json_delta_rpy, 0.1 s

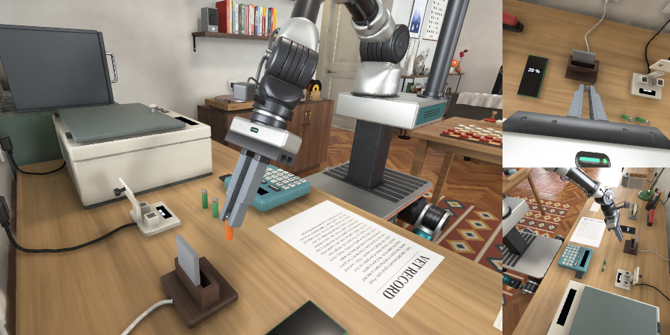R 716 149 99, 45 2 -89, 4 -100 0, 13. Camera 940 474 358, -58 -72 -39, -78 62 2

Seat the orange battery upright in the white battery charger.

{"arm": {"position": {"x": 7.9, "y": -20.9, "z": 0.7}, "rotation": {"roll": 0.0, "pitch": 0.0, "yaw": -1.2}, "grip": 0.00}}
